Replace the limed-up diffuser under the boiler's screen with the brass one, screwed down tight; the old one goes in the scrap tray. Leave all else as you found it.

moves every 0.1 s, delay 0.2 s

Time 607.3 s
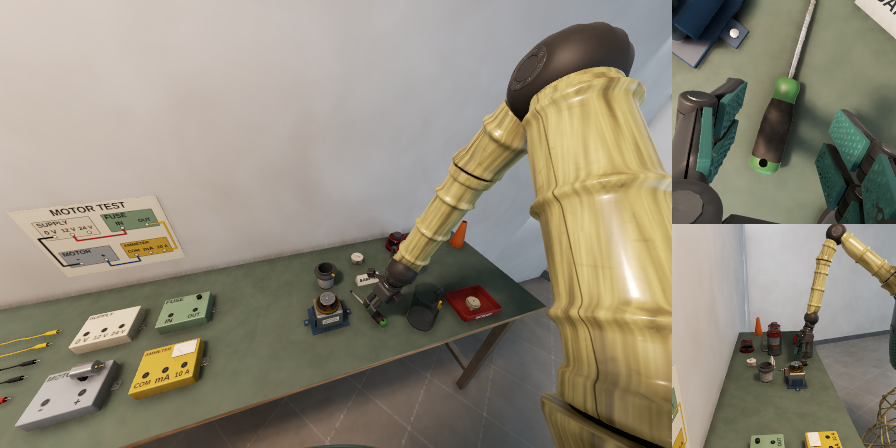C534 R538668378485597520580500560066e566497337

R500495500489500492500e430499493
R501496500489500491500e438503493
R500497500492500493500e457504495
hold
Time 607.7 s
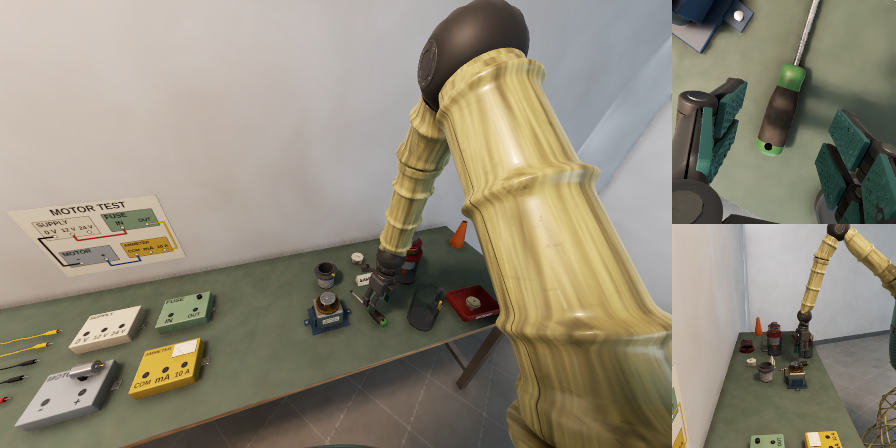C534 R538666378497600503580500560066e536495334

R500500499499500499500
hold
R500500500500500500490
R500511499
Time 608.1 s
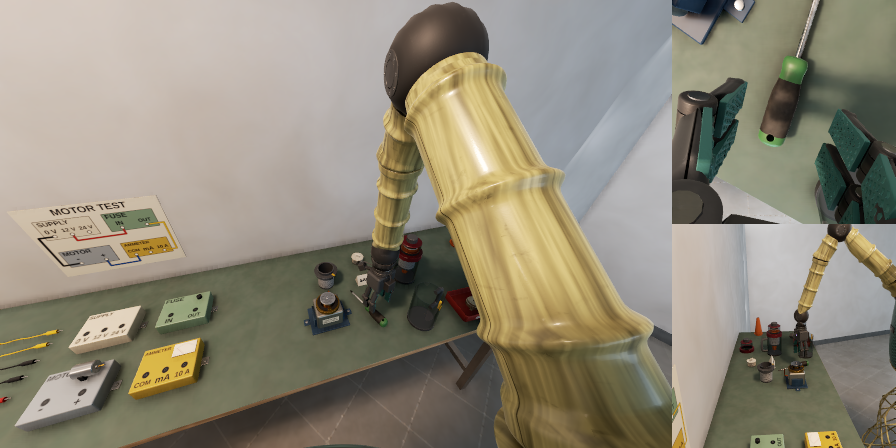C534 R538665378500600500580500560066e530496333

R503527497500501500488
R504535497
R503533498
R501526498
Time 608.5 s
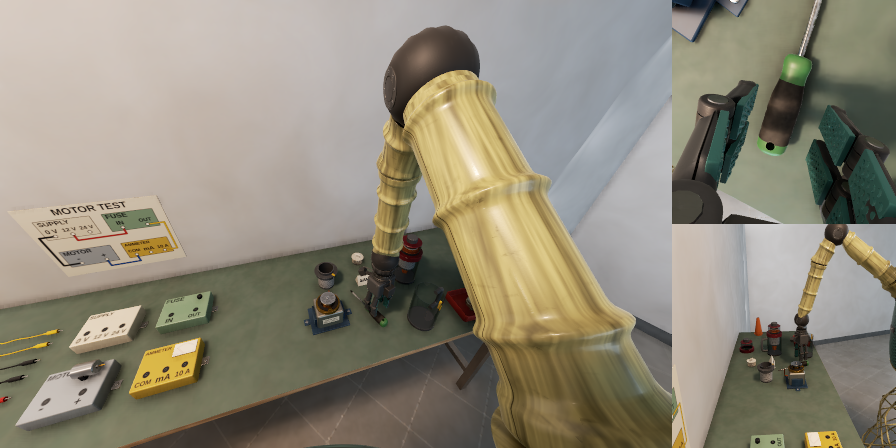C534 R539675377500600500581500559051e532503339

R500520498
R500513499
R500506500
hold
